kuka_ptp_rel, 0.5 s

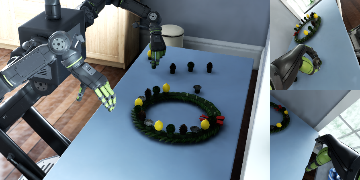R joints 76 89 -38 115 -91 91 -154, 381 -411 1076, 0 0 -100, 100 0 0, 96, tips 15 -12 123, 21 106 124, 4 106 125, -13 107 122, -28 104 102. L joints 34 96 -50 106 127 -54 -68, 353 395 844, 1 -1 -100, -45 89 -2, 27, tips 15 -25 124, 24 -68 125, 6 -68 125, -10 -40 58, -21 -40 53. Torso joints 337. Base. Camera 847 -1455 1775, -26 83 -50, 95 31 2

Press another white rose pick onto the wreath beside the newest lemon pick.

R: PTP_REL {A1 -0.01, A2 0.05, A3 -0.01, A4 0.00, A5 0.03, A6 -0.04, A7 -0.02}
L: PTP_REL {A1 1.49, A2 0.56, A3 2.73, A4 0.82, A5 -0.37, A6 -2.98, A7 3.17}
L: GRIP(12.8)
L: SET_thumb({thumb_x 1.1, thumb_y -3.5, thumb_z -2.1})
L: SET_index({index_x -0.1, index_y 1.3, index_z -0.9})
L: SET_middle({middle_x 0.4, middle_y 2.1, middle_z -0.9})
L: SET_ring({ring_x -0.9, ring_y -1.0, ring_z -0.8})
L: SET_little({little_x -0.5, little_y -1.2, little_z -1.3})
